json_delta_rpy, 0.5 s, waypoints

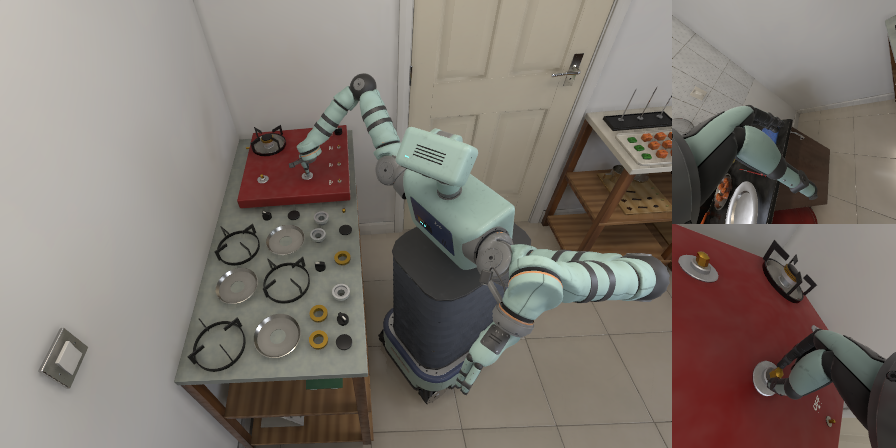R 269 -615 87, 0 -1 -100, -22 -97 1, 8, tips 12 24 104, 13 54 105, 5 37 63. L 399 427 385, 0 0 -100, -97 -26 0, 81, tips 13 10 103, 18 -89 104, 3 -90 105. Base. Camera 715 585 1118, -28 -62 -73, -86 50 -9

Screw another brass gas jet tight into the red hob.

{"right": {"position": {"x": -0.2, "y": 0.0, "z": -0.1}, "rotation": {"roll": 0.2, "pitch": 0.1, "yaw": 15.3}, "grip": 0.00, "thumb": {"thumb_x": 0.6, "thumb_y": 6.5, "thumb_z": -0.7}, "index": {"index_x": 1.4, "index_y": -8.5, "index_z": -1.4}, "middle": {"middle_x": 0.0, "middle_y": 0.0, "middle_z": -1.0}}, "left": {"position": {"x": 0.1, "y": -0.1, "z": 0.0}, "rotation": {"roll": -0.1, "pitch": 0.0, "yaw": 0.0}}, "base": {"forward": -0.1, "left": 0.0, "turn_left": 0.0}}
